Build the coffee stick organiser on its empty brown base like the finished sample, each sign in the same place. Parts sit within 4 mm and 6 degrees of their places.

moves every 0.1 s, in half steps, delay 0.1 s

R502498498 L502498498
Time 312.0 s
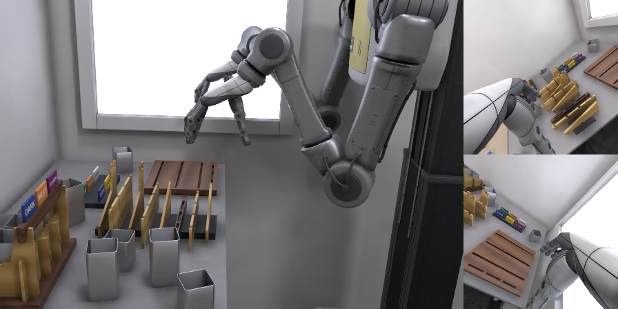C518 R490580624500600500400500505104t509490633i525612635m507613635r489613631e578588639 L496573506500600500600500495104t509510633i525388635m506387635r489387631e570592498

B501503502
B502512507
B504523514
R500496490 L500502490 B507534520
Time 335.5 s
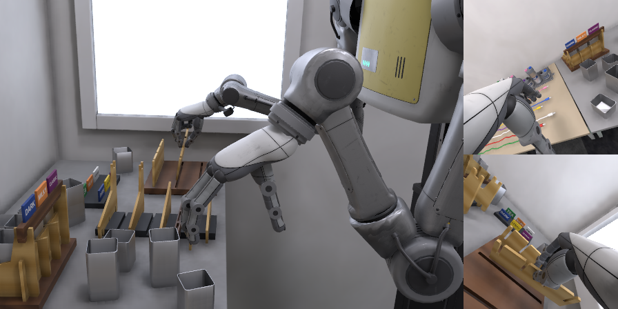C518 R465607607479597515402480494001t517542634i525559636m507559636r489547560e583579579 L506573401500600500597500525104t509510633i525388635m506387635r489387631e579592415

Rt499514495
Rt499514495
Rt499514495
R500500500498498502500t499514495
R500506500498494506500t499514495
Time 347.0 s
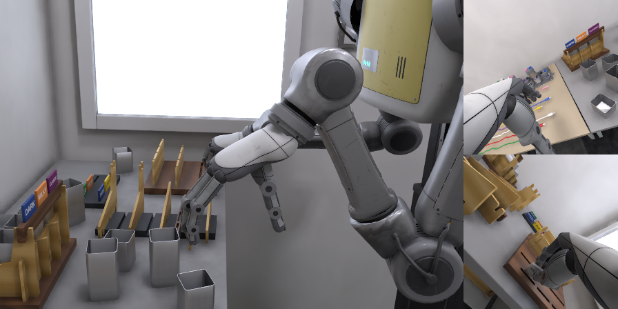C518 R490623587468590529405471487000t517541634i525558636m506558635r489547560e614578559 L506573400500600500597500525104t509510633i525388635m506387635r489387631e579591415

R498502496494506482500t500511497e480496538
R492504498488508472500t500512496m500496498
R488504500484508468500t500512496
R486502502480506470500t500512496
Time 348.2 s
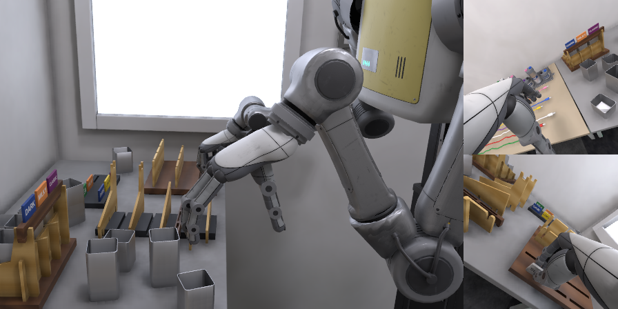C518 R488627587497600501400497496001t517541634i525558635m507558635r489547560e602573580 L506573401500600500597500525104t509510633i525388635m506387635r489387631e579592415

R502500500t499511496
Rt499511496
Rt499509497i499496498m500497498
Rt500503499i500498499m500499499
Rt500499500i500501500m500501500
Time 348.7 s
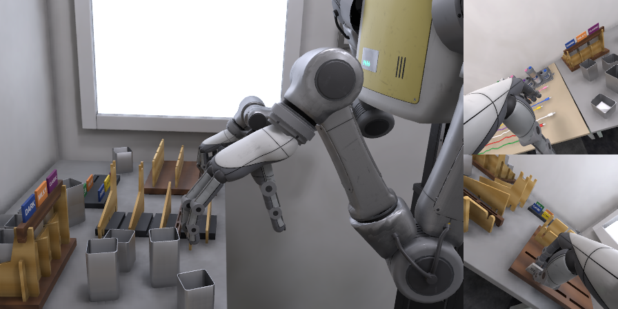C518 R489627587497600501400497496001t517541634i525558635m507558635r489547560e602573580 L506573400500600500597500525104t509510633i525388635m506387635r489387631e579592415

hold
Rt500499500i500501500m500501500
Rt500499500i500501500m500501500
Rt500497500i500503500m500503500
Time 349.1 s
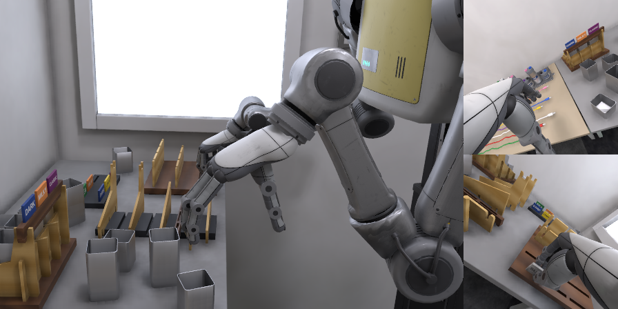C518 R489627587497600501400497496004t517539634i525560635m507560635r489547560e602573580 L506573401500600500597500525104t509510633i525388635m506387635r489387631e579592415

Rt499496500i500504500m500504500
Rt500498500i500504500m500504500r500498503
Rr500499505
R502494498r500499506
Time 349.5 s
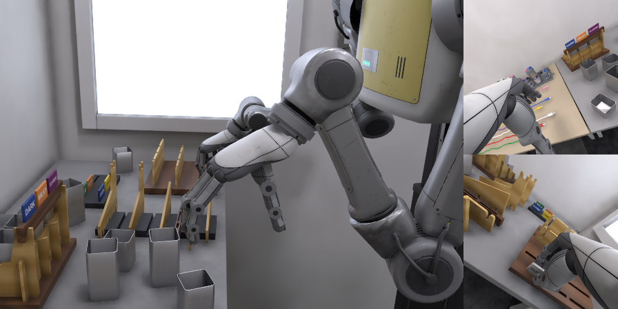C518 R489627587497600501400497496012t516536634i525564635m507564635r489546562e602573580 L506573401500600500597500525104t509510633i525388635m506387635r489387631e579592415

R502482498r500499506
R502466500t500499500i500501500m500501500r500499505
R498444498r500498504
R488426494
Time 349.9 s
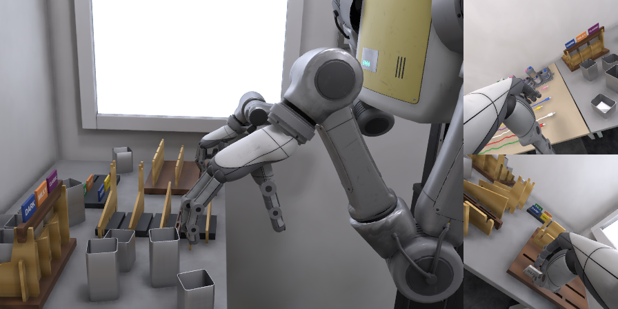C518 R489622587497600501400497496013t516536634i525565635m507565635r489544569e602572581 L506573401500600500597500525104t509510633i525388635m506387635r489387631e579592415

R464422484
R438426476
R418444470
R406462464498500498500
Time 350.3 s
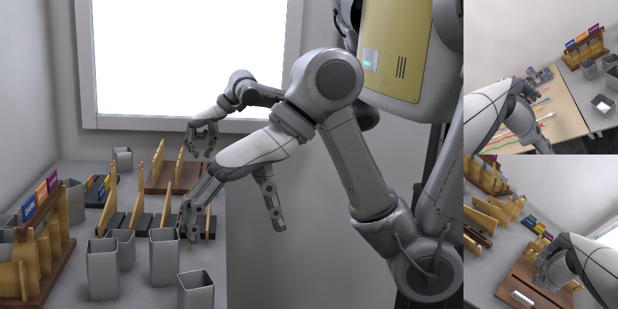C518 R478606584497600501400497496014t516535634i525565635m507565635r489543571e593571587 L506573401500600500597500525104t509510633i525388635m506387635r489387631e579592415

R400478460
R400488460500500500500
R400496460
R400502460500500500500
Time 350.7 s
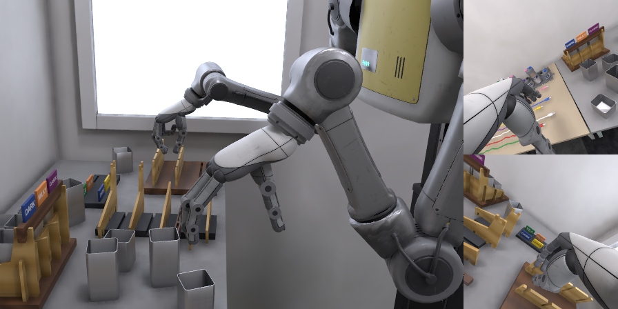C518 R456602575498600500400498496014t516535634i525565635m507565635r489543571e569574588 L506573401500600500597500525104t509510633i525388635m506387635r489387631e579592415

R400506460
R400508462
R400508462
R398510460500500500500
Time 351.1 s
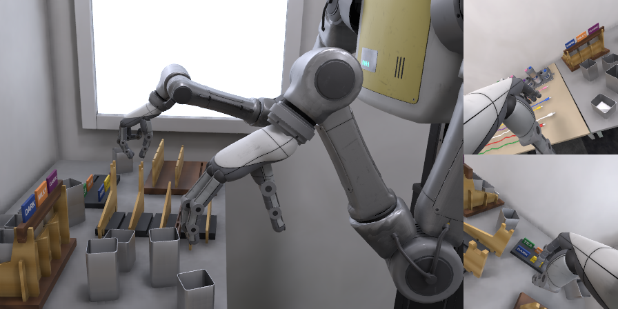C518 R433604567499600500400499496014t516535634i525565635m507565635r489543571e546575581 L506573401500600500597500525104t509510633i525388635m506387635r489387631e579592415

R400514460
R404518462
R412528466
R426538470
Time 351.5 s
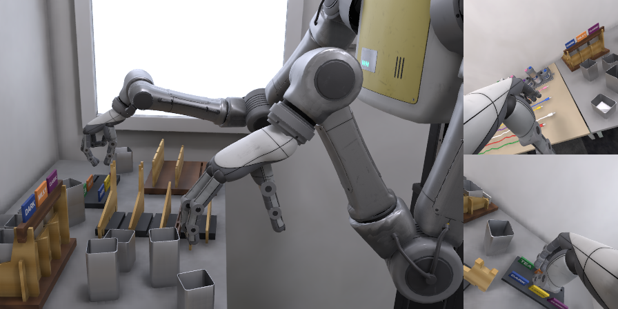C518 R411608558501600500400501496014t516535634i525565635m507565635r489543571e524572571 L506573400500600500597500525104t509510633i525388635m506387635r489387631e579592415

R454544480500500502500
R480542488
R496526494
R502508498
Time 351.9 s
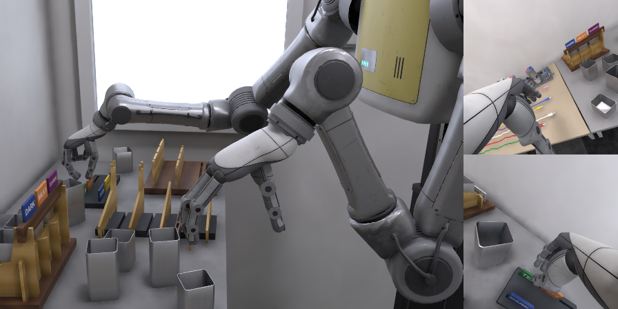C518 R402617554501600499400501496014t516535634i525565635m507565635r489543571e514569563 L506573400500600500597500525104t509510633i525388635m506387635r489387631e579592415

hold
hold
hold
hold
R504498500
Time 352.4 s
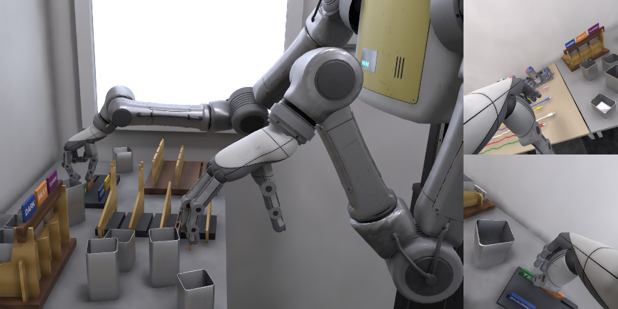C518 R401618554500600500400500496014t516535634i525565635m507565635r489543571e514570563 L506573400500600500597500525104t509510633i525388635m506387635r489387631e579592415

hold
hold
hold
R502516500
R502536500
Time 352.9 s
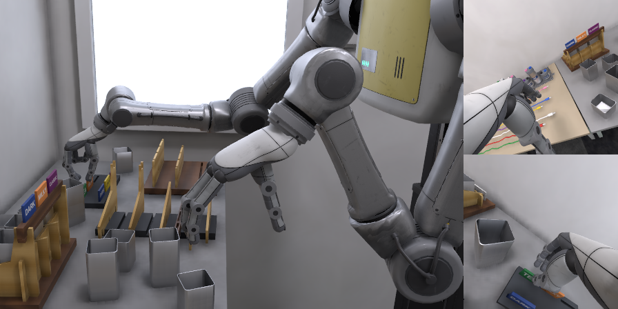C518 R402618555500600500400500496014t516535634i525565635m507565635r489543571e514570563 L506573401500600500597500525104t509510633i525388635m506387635r489387631e579592415

R502540498
R502532498t500502500i500498500m500499500
R502518498t501506500i500495500m500496500
R502508498i500495500m500496500
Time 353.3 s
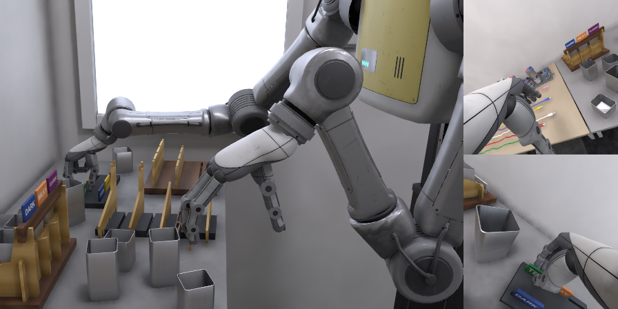C518 R402626555500600500400500496013t516536634i525565635m507565635r489543571e514571561 L506573401500600500597500525104t509510633i525388635m506387635r489387631e579592415

Rt501505500i500494500m500495500
Rt501505500i500494500m500495500
Rt500500499i500499500m500495500
Rt500503499i500497499m500499500
